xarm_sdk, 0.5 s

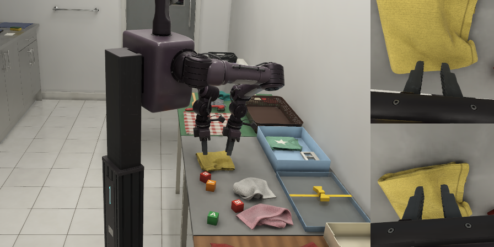R 404 -37 867, -12 6 -99, -46 -89 0, 26. L 307 16 870, 10 -6 -99, -47 -88 0, 26. Base. Camera -767 -1427 1705, 52 78 -37, 84 -54 4
right.set_servo_cartesian([404.0, -36.6, 867.4, 179.7, 7.5, -27.4])
right.set_gripper_position(198)
left.set_servo_cartesian([306.7, 16.2, 869.8, 179.8, -6.4, -28.3])
left.set_gripper_position(199)
base.move(0.0, 0.0, 0.0)

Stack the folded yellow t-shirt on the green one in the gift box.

right.set_servo_cartesian([439.2, 22.6, 873.8, 179.5, 4.1, -28.6])
right.set_gripper_position(292)
left.set_servo_cartesian([340.7, 77.2, 875.9, 180.0, -3.8, -29.1])
left.set_gripper_position(293)
base.move(-0.1, -0.2, 0.0)
